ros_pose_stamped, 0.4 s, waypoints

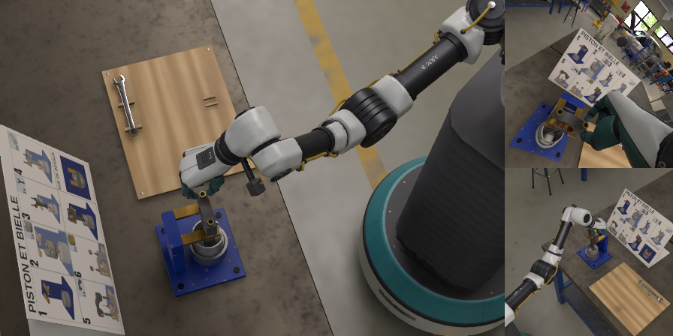R 697 -377 231, 0 0 -100, 81 -58 0, 8, tips 14 31 125, 17 62 125, 7 45 70, -10 41 62, -22 41 56. Base. Camera 1172 132 1751, -34 -28 -90, -67 74 3
pose: {position: {x: 0.6973, y: -0.3767, z: 0.2310}, orientation: {x: -0.889, y: -0.458, z: 0.001, w: 0.001}}
gripper: {position: 0.0079}
thumb: {thumb_x: 0.0142, thumb_y: 0.0306, thumb_z: 0.1247}
index: {index_x: 0.0169, index_y: 0.0620, index_z: 0.1249}
middle: {middle_x: 0.0069, middle_y: 0.0450, middle_z: 0.0696}
ring: {ring_x: -0.0101, ring_y: 0.0411, ring_z: 0.0621}
little: {little_x: -0.0216, little_y: 0.0405, little_z: 0.0562}
base: {forward: 0.0000, left: 0.0000, turn_left: 0.000}

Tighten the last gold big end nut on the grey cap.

pose: {position: {x: 0.6974, y: -0.3771, z: 0.2308}, orientation: {x: -0.888, y: -0.460, z: 0.001, w: 0.001}}
gripper: {position: 0.0000}
thumb: {thumb_x: 0.0056, thumb_y: 0.0408, thumb_z: 0.1241}
index: {index_x: 0.0254, index_y: 0.0528, index_z: 0.1244}
middle: {middle_x: 0.0069, middle_y: 0.0449, middle_z: 0.0687}
ring: {ring_x: -0.0101, ring_y: 0.0410, ring_z: 0.0617}
little: {little_x: -0.0211, little_y: 0.0406, little_z: 0.0558}
base: {forward: 0.0002, left: 0.0000, turn_left: 0.000}
